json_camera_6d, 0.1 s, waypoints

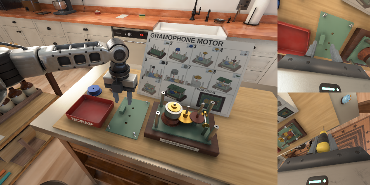R 461 4 197, 2 75 67, 84 35 -41, 29. L -63 32 526, 1 75 66, 97 16 -19, 44. Base. Head 18 41. Camera 456, 0 -75 -66
{"right": {"position": [0.461, 0.004, 0.197], "rotation": [0.541, -0.566, 0.622, 0.841, 0.351, -0.412], "gripper": 0.029}, "left": {"position": [-0.063, 0.032, 0.526], "rotation": [0.251, -0.638, 0.728, 0.968, 0.161, -0.193], "gripper": 0.044}, "base": [0.000, 0.000, 0.000], "head": [0.317, 0.715]}

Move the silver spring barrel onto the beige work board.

{"right": {"position": [0.461, 0.004, 0.197], "rotation": [0.538, -0.568, 0.623, 0.843, 0.349, -0.410], "gripper": 0.019}, "left": {"position": [-0.022, -0.002, 0.478], "rotation": [-0.079, -0.653, 0.753, 0.997, -0.051, 0.060], "gripper": 0.052}, "base": [0.000, 0.000, 0.000], "head": [0.323, 0.708]}
